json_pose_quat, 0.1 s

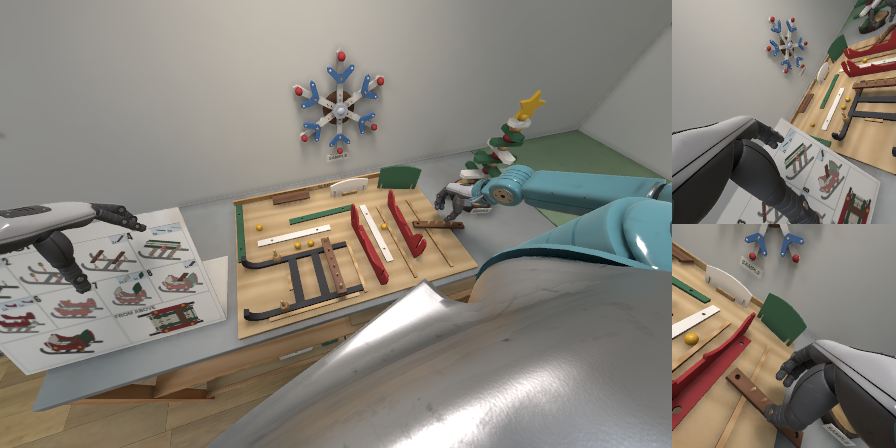R 288 -581 97, 3 11 -99, 88 -47 -3, 36, tips 15 21 124, 23 72 125, 6 72 125. L 479 157 295, 0 -1 -100, -70 71 -1, 96, tips 15 12 123, 21 -106 124, 4 -106 125. Base. Head -35 52. Camera 103 -43 624, 51 -35 -79, -57 -82 0
{"right": {"position": [0.288, -0.581, 0.097], "rotation": [0.041, -0.857, -0.513, -0.039], "gripper": 0.036, "thumb": [0.015, 0.021, 0.124], "index": [0.023, 0.072, 0.125], "middle": [0.006, 0.072, 0.125]}, "left": {"position": [0.479, 0.157, 0.295], "rotation": [0.001, 0.381, -0.925, 0.003], "gripper": 0.096, "thumb": [0.015, 0.012, 0.123], "index": [0.021, -0.106, 0.124], "middle": [0.004, -0.106, 0.125]}, "base": [0.000, 0.000, 0.000], "head": [-0.608, 0.907]}

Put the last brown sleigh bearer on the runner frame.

{"right": {"position": [0.287, -0.594, 0.068], "rotation": [0.040, -0.872, -0.486, -0.040]}}
